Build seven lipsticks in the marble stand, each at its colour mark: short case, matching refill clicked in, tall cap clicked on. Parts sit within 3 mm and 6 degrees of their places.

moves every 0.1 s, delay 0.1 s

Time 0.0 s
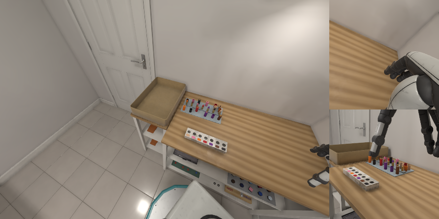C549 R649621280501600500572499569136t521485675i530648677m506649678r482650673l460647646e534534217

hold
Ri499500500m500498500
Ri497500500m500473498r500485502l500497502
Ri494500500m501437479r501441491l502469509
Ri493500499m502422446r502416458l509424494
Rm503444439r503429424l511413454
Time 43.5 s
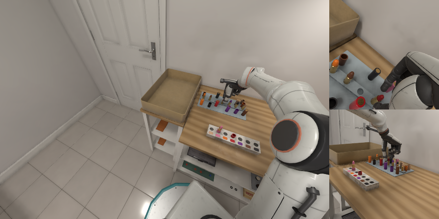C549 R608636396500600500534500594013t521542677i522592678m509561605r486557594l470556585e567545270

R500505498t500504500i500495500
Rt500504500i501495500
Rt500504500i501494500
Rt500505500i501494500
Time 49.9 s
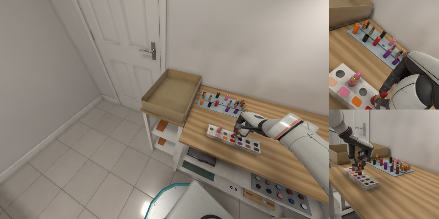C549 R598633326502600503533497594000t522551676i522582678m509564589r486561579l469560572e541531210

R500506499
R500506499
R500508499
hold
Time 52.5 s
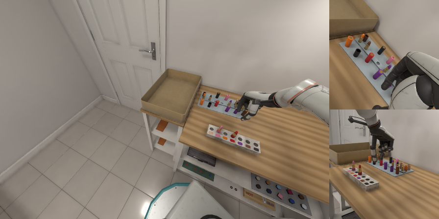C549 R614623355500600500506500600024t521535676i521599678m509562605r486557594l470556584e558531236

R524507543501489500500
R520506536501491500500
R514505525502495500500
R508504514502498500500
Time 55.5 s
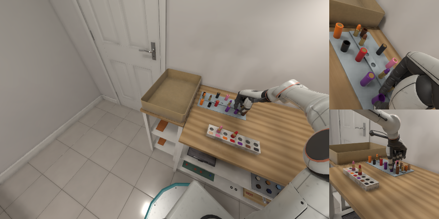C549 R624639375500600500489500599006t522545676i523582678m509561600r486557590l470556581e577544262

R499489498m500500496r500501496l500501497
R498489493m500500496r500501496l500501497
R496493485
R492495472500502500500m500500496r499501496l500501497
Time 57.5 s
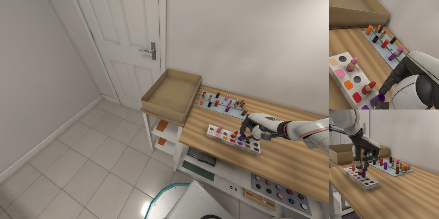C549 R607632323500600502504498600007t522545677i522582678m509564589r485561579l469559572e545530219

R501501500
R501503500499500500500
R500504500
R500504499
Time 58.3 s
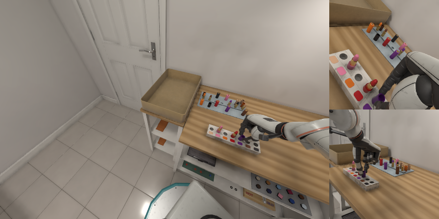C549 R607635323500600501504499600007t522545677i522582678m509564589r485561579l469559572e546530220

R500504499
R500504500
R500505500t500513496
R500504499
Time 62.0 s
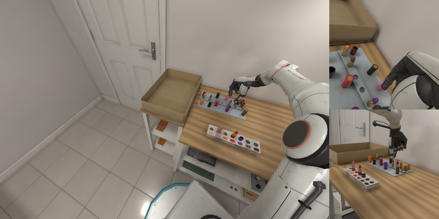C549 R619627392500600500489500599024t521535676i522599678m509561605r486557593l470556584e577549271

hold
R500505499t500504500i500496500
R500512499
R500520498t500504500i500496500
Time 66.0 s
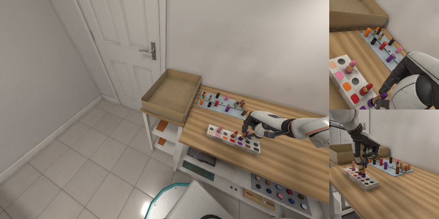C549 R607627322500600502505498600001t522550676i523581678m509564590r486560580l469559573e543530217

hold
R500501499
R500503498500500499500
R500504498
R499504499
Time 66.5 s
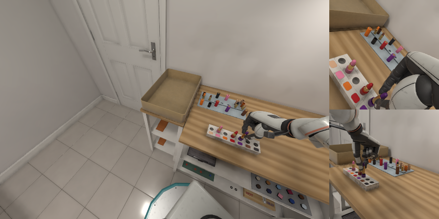C549 R607628322500600502504498600001t522550676i523581678m509564590r486560580l469559573e543530217

R500505500
R500505500
R500499499
hold
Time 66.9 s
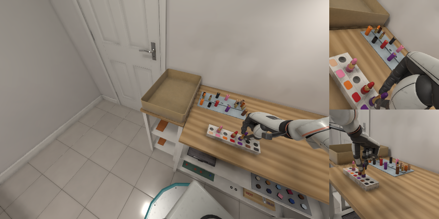C549 R607629322501600502505498600001t522550676i523581678m509564590r486560580l469559573e544530217

hold
hold
hold
hold
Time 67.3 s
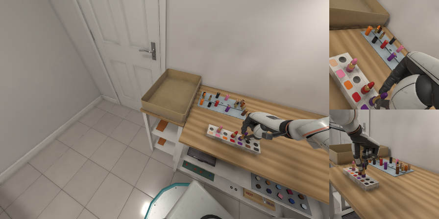C549 R607629322501600502504498600001t522550676i523581678m509564590r486560580l469559573e543530217

hold
R500499499501500500500
R500498499502500500500
hold
R500498500
R500500500
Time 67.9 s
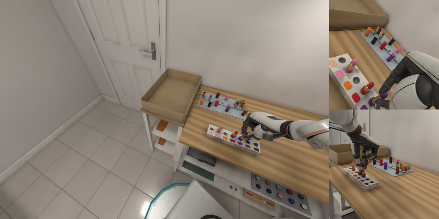C549 R607629322501600504504496600001t522550676i523581678m509564590r486560580l469559573e543530217

R500502499
R500504499
R500505499
hold
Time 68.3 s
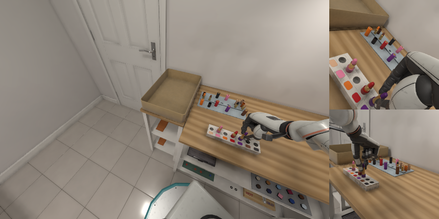C549 R607629322501600504504496600001t522550676i523581678m509564590r486560580l469559573e543530217

Rt503516495r500501499
hold
hold
R500502500t503519493i503481493
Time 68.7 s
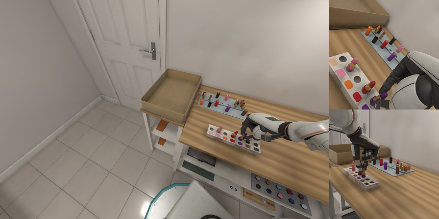C549 R607630322501600504504496600001t522550676i523581678m509564590r486561580l469559573e543530217

R500505500t503522492i504479492
R500506499
R500506499i504478492
R500506499
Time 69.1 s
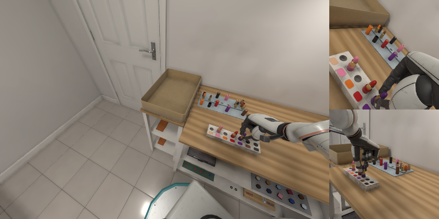C549 R607632322501600504505496600001t522550676i523581678m509564589r486561579l469559572e544530218

R500507499
R500507499
R499509499
hold
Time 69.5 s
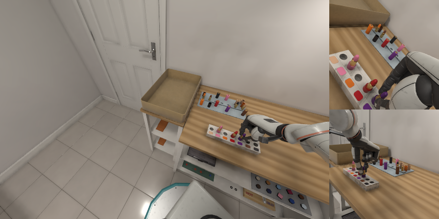C549 R607634322501600504505496600000t522551676i523581678m509564589r486561579l469559572e545530218

hold
R499503498t502516495i502483494
R499499498t501505498i501494498
Rt500499500i500501500
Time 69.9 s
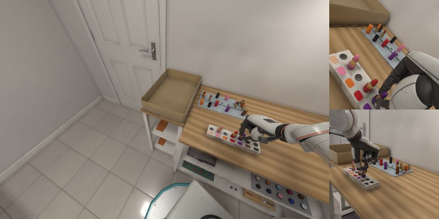C549 R607634322501600504505496600001t522551676i523581678m509564589r486561579l469559572e545530218

R500500499t500499500
Rt500499500i500502500
Rt500498500i500502500
Rt500494500i499507500m500499502r500499502l500499502
Rt500488500i499513499m500501505r500496504l500500504
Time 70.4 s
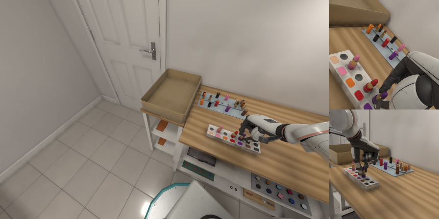C549 R607634322501600504504496600005t522548676i523584678m509564589r486561579l469559572e544530218

Rt500488501i499513500m500499506r500497508l501497507
R500499500i499508500m499499511r500499505l501498504
Rr500500504l502496505
Rm499501505r500500503l501499505
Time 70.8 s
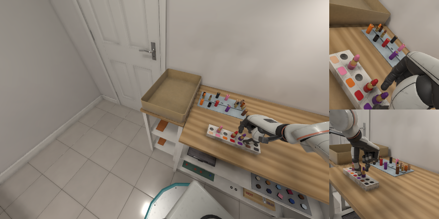C549 R607634322501600504505496600023t522536677i522598678m509563597r486557586l469557579e544530218

Rm500500503l501499505
Rm500500503r500500503
R500497500r500500503
R500491499m500500502r500500503
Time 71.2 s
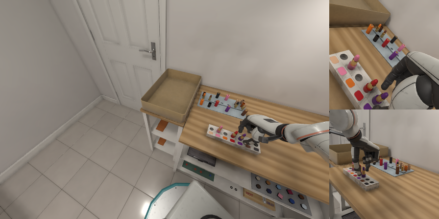C549 R607634322501600504504496600025t522535677i522599678m509562603r486557590l470555584e544530218

R500483499r500500503
R501474500m500500501
R501473507500501500500
R502479517500503500500
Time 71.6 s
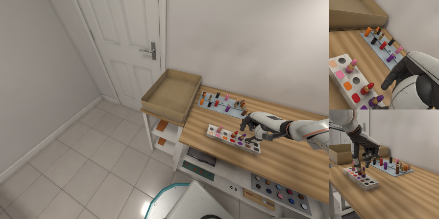C549 R607627322501600504505496600024t522535677i522599678m509562605r486557594l470555584e542530216

R502489530499504500500
R503498541499506501500
R503504547499507501500
R504506549500508500500
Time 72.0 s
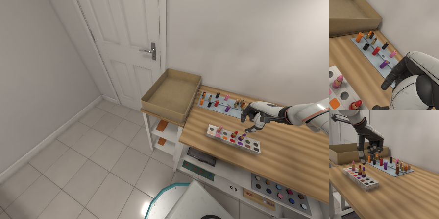C549 R608621334501600502511498599024t522535677i522599678m509562605r486557594l470555584e548529221

R504506548501508499500
R503507548501508499500
R503507549501508500500
R503507548501508500500
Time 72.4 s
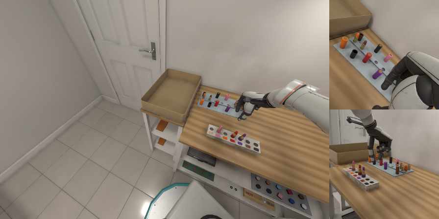C549 R609624355500600500522500597024t522535677i522599678m509562605r486557594l470555584e557531236

R504506544501507499500
R503505538502505499500
R502504528502503499500
R501504516
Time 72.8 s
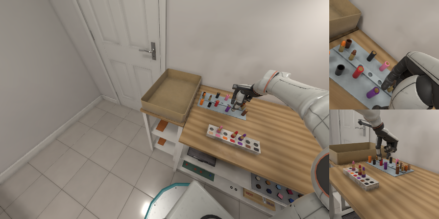C549 R611627375499600499532501595024t522535677i522599678m509562605r486557594l470555584e563536252

R500503507
R500501501
R500499499501501500500
hold
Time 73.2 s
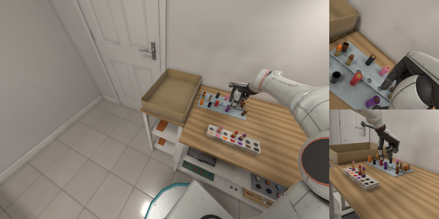C549 R611629379500600500533500594024t522535677i522599678m509562605r486557594l470555584e564537256

R500499499
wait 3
R500498498
hold
R500498498
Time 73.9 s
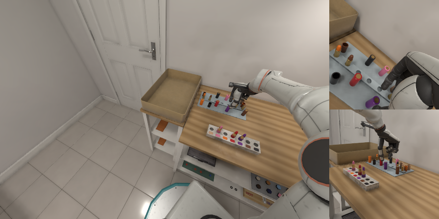C549 R611629379500600500534500594024t522535677i522599678m509562605r486557594l470555584e564537256

hold
hold
R500503498t500506500i500495500
R500509498
R500514498i500495500
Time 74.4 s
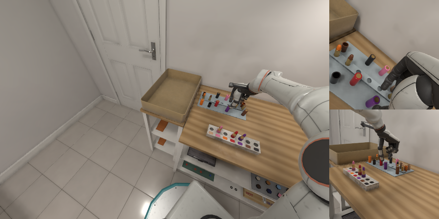C549 R611630379500600500534500594021t522537677i522597678m509562605r486557594l470555584e564537256

R500516498t500505500i500495500
R500513498t500505500i500495500
R500508499i500494500
R500503499t499505500i500494500
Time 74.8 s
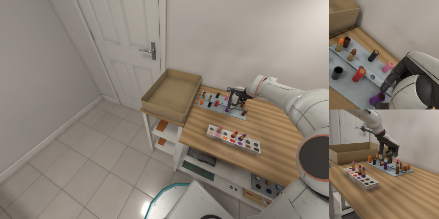C549 R611636379500600500534500594011t522544677i522591678m509562605r486557594l470555584e565538257

Rt499505500i500494500
Rt499505500i500494500
Rt500503499i500496499
Rt501508497i501491497m500500497r500500497l500501498
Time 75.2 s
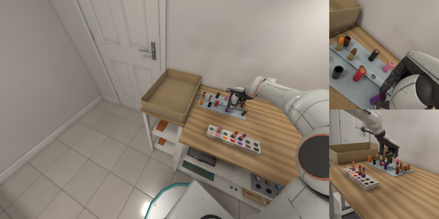C549 R611637379500600500534500594006t521547677i522586679m509562605r486557594l470555584e565538257

Rt502514495i502486495m500499495r500500496l501500496
Rt502516495i503486495m500500495r500500496l501501496
Ri503485495m500500495r500500496l501501496
R500498498m500500496r500500496l501501496
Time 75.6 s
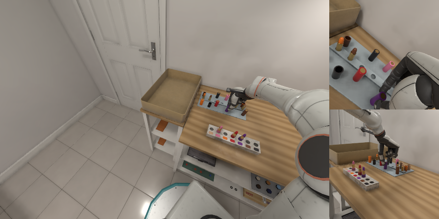C549 R611637379500600500534500594004t521548676i523584678m509562601r486557590l470556580e565538257

R500492498m500500496r500500496
R500485497m500500496r500501496l500501497
R499478491m500500496r500501496l500501497
R498475481m500500496r499501496l500501497
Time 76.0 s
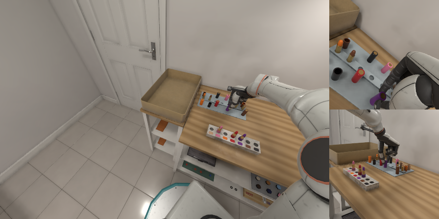C549 R611633378500600500534500594004t521548676i523584678m509562595r486557585l470557576e564538256

R498475467m500500496r499501497l500501497
R497480456500500500500
R497484451m500501497r500502498l500501498
R497486449
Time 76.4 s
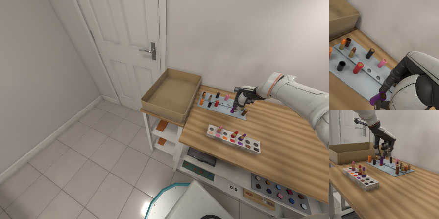C549 R610624364501600501534499594004t521548676i523584678m509562591r486558581l469559573e559533243

R497487449499500500500
R496487449m500501499r499502499
R496487449499499500500
R497488450
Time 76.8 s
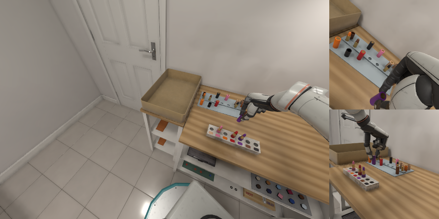C549 R608618342501600502534497594005t521548676i523584678m509564589r486560580l469559572e550530225

R497490456499500501500
R498492463
R499497474
R500502485
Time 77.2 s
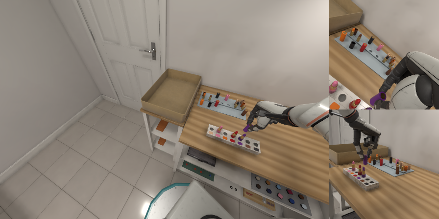C549 R607614325502600503534496594005t521548676i523584678m509564589r485561579l469559572e539531210

R500504494t503516495
hold
hold
R500499500499500500500
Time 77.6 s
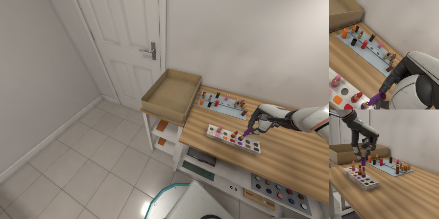C549 R607615322501600502534498594005t522548676i523584678m509564589r485561579l469559572e538531209

hold
hold
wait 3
R500501500
hold
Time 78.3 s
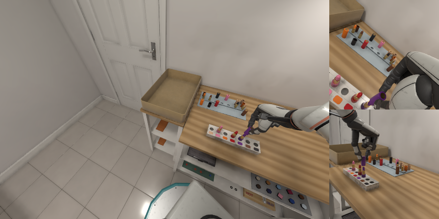C549 R607615322501600501534498594005t522548676i523584678m509564589r485561579l469559572e538531209

hold
hold
R500500498502500499500t502520494i502481493
R500502497t503521494i503479493
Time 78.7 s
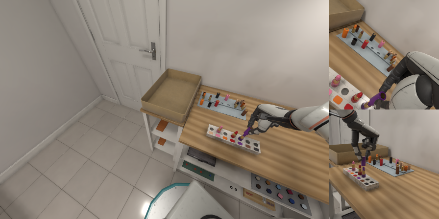C549 R607616322501600501534498594005t522548676i523584678m509564589r485561579l469559572e538531209

R500504498
R501507499501500500500t503521493
R501509499
R500510499
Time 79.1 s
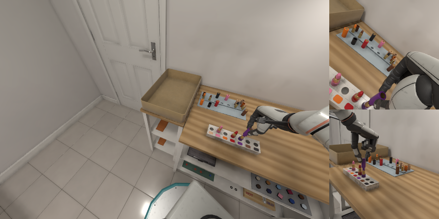C549 R607618322502600503534496594004t522549676i523585679m509564589r485561579l469559572e537531208

R500512499
R500513499
R500511500
R500510500
